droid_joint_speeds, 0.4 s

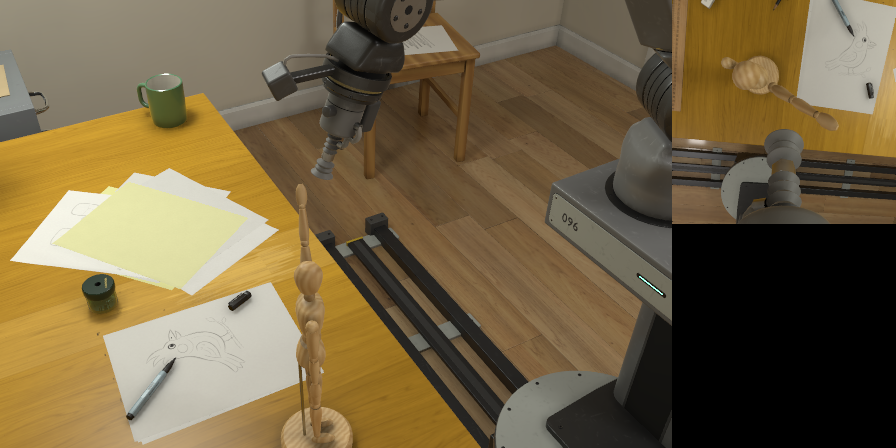R joints 24 22 31 86 -17 55 170, 621 -13 399, 34 -3 -94, 32 -94 15, 40. Torso joints 511. Camera 916 588 857, -36 -70 -62, -88 47 -2

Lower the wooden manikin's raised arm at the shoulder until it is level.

[-0.03, 0.05, -0.02, -0.01, -0.03, -0.03, 0.02, 0.00, 0.000]
